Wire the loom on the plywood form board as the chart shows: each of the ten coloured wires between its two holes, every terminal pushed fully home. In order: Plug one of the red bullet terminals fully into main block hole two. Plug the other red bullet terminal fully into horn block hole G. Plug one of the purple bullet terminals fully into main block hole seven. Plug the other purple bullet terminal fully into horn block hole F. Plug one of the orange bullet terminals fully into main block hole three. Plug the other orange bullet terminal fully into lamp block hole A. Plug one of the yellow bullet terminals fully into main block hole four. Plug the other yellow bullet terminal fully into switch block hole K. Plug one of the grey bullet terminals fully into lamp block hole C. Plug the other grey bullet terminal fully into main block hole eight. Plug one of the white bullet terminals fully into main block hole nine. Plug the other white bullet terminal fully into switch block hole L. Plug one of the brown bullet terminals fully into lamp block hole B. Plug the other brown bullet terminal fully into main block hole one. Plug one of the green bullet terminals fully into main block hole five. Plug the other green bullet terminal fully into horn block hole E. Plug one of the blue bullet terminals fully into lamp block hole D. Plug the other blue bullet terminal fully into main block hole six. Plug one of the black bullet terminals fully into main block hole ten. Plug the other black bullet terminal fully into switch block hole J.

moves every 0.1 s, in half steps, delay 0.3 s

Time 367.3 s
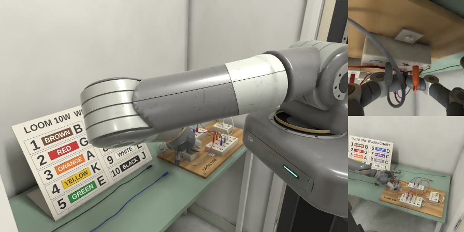C522 R511624481515560578403496522001t500486659i530595676m500510661r470595676e476534344

R500502500
R500500500t500519486i500507496m500471478r500507496
Rt500506494i500517491m500490491r500517491
Rt500496498i500522486m500505498r500522486
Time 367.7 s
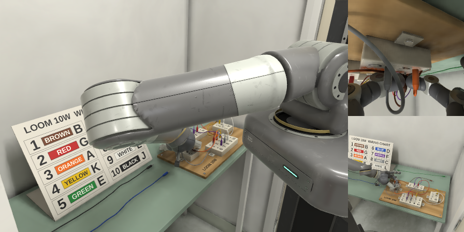C522 R511624481515561578403496522001t500486659i530595676m500510661r470595676e476534344

R500496502t500494499i500516489m500508499r500516490
R502490504t500494499i500514489m500509500r500514489
R502486508t500496500i500510492r500510492
R501484510t500499500m500502500
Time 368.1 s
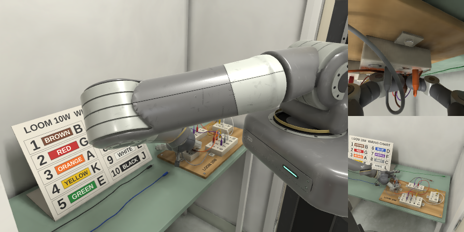C522 R511624482515561578402496522005t500484657i530615665m500513659r470615665e476534345

R502486508m500499500
R502490506
R502494502
R500498500
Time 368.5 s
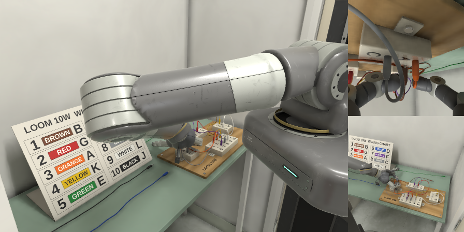C522 R511621483515561578403496522015t500480658i530624657m500518660r470625657e476531346

hold
hold
Rt500504500m500496500
Rt500505500m500495500
hold
